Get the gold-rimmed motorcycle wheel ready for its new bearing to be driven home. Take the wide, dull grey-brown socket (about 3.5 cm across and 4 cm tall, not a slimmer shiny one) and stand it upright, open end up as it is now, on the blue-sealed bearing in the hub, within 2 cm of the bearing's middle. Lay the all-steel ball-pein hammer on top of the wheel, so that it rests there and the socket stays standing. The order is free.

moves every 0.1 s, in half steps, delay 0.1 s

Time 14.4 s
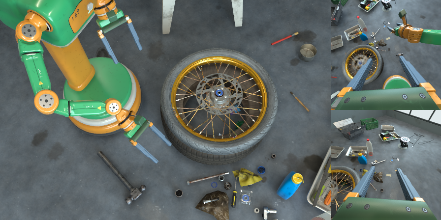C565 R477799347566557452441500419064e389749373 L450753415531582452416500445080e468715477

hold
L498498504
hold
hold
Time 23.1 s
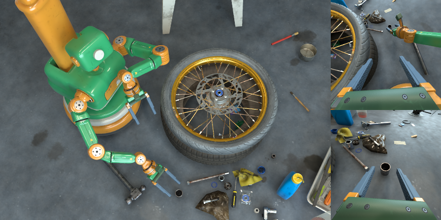C565 R482941344566557451441500419064e396887377 L450888416531582452416500445080e468850477

R523536484
R516522488
R510508493
hold
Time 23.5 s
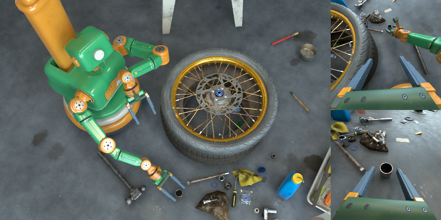C565 R487949340567556452442500419064e406891386 L450888416531582452416500445080e468850477

hold
hold
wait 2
R499500499
hold
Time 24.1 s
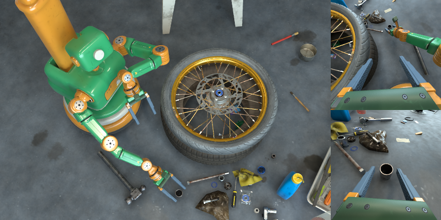C565 R488949340567556452442500419064e407891387 L450888416531582452416500445080e468850477

hold
hold
R499500501500500500460
R499500501500500500460
R499498501500500500460
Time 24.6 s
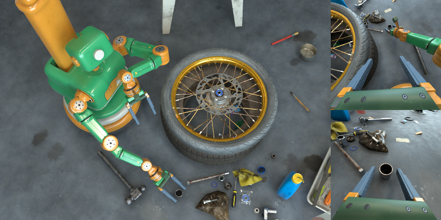C565 R488950340567556452442500419052e408891388 L450888416531582452416500445080e468850477

R499498501499500499460
R500498500
R500498500500500500500
R501486501
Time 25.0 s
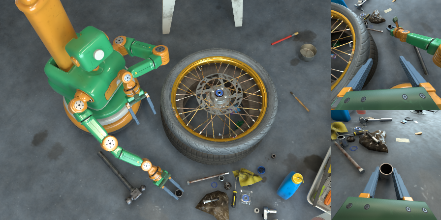C565 R488950340567556451442500419035e407891388 L450888416531582452416500445080e468850477

R501466501
R492450512500496500500
R481440533499486499500
R469448558499476499500
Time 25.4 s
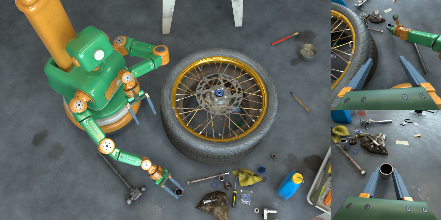C565 R487943342568556453443500418035e399887378 L450888416531582452416500445080e468850477

R456466577500470500500
R450482588500466500500
R450492594501464499500
R450496594501462499500
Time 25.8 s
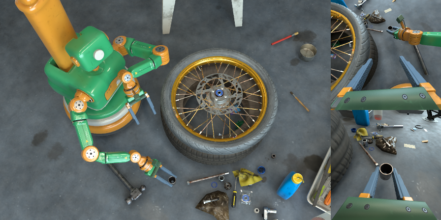C565 R477936358577556468462500407035e383883371 L450888416531582452416500445080e468850477

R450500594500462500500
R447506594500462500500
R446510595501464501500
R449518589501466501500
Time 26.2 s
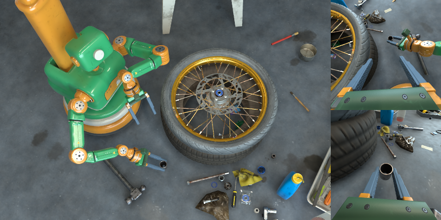C565 R468936376582555487485500401035e374882370 L450888416531582452416500445080e468850477

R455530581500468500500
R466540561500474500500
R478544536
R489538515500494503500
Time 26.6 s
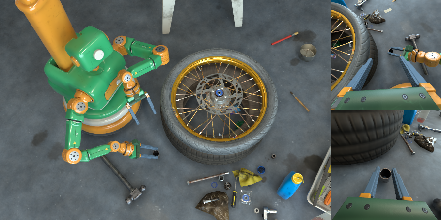C565 R459941392583555505506500400022e368884371 L450888416531582452416500445080e468850477

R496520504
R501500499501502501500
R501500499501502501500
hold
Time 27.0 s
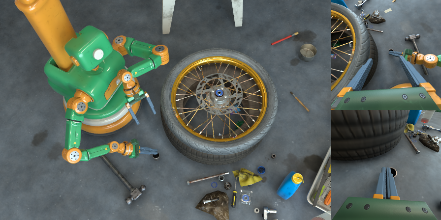C565 R458944394584555507508500400002e367886372 L450888416531582452416500445080e468850477

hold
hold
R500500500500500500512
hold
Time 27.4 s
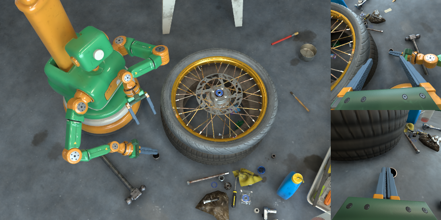C565 R458944394583555507508500400003e368886372 L450888416531582452416500445080e468850477

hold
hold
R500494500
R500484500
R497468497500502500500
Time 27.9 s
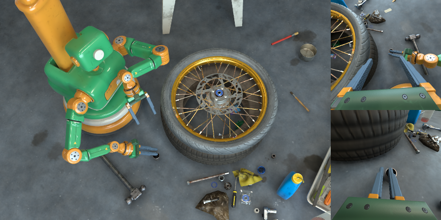C565 R458943394583555507508500400014e368885372 L450888416531582452416500445080e468850477

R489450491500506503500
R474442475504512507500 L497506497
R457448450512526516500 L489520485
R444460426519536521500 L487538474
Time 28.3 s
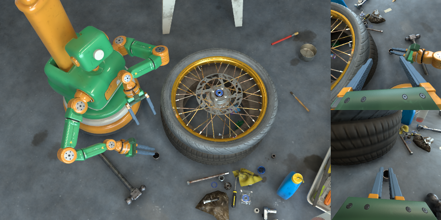C565 R454933390581558502501503400014e365878370 L449889415531582452416500445080e468850477

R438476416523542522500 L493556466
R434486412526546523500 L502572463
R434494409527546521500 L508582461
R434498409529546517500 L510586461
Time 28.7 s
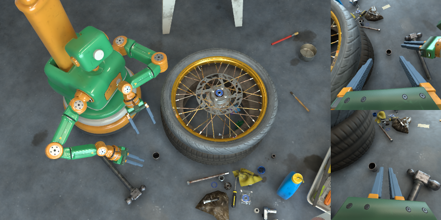C565 R440929372569571491469518406014e354867371 L449902407532582452416500445080e467856472

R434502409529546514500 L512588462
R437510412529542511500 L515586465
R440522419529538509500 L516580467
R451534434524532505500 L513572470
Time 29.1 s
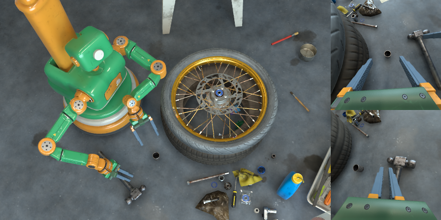C565 R427930354559580488441532426014e347862374 L451920399531582452416500445080e465866468

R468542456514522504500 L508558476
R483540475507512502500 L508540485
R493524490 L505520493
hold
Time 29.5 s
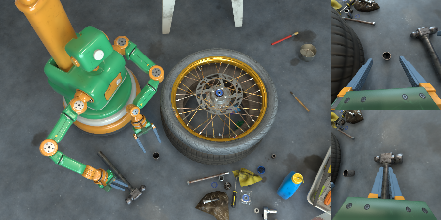C565 R422938347556582490432539438014e349863373 L453931395531582452416500445080e462873466

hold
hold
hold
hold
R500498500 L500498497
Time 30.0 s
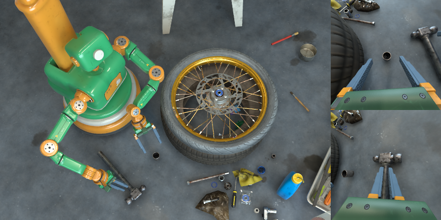C565 R421939347556582489431538438014e349864373 L453931395531582452416500445080e462873466

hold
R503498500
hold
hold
